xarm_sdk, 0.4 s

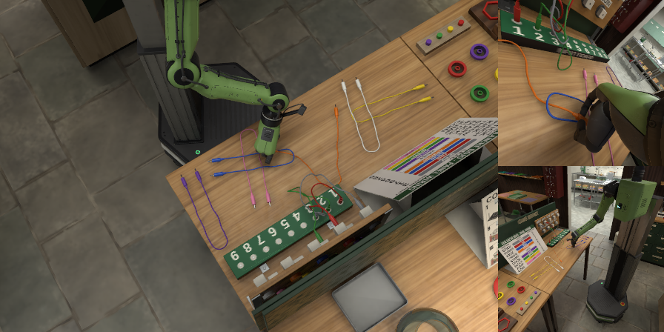R 231 -442 835, -3 12 -99, -34 -93 -10, 0, tips 17 37 106, 20 57 107, 6 45 63, -10 43 56. Base. Camera 231 -1142 2512, -4 36 -93, 100 -4 -6
arm.set_servo_cartesian([231.2, -442.0, 834.6, -174.2, 4.0, -19.7])
arm.set_gripper_position(0)
arm.move_thumb(17.5, 36.7, 105.7)
arm.move_index(20.0, 57.4, 107.4)
arm.move_middle(6.3, 44.9, 62.5)
arm.move_ring(-10.5, 43.1, 55.6)
base.move(0.0, 0.0, 0.0)

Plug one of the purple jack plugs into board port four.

arm.set_servo_cartesian([229.5, -466.3, 822.8, -172.9, 3.5, -0.5])
arm.move_thumb(19.6, 49.6, 99.2)
arm.move_index(21.5, 44.3, 98.9)
arm.move_middle(6.3, 44.4, 62.7)
arm.move_ring(-10.4, 42.8, 55.5)
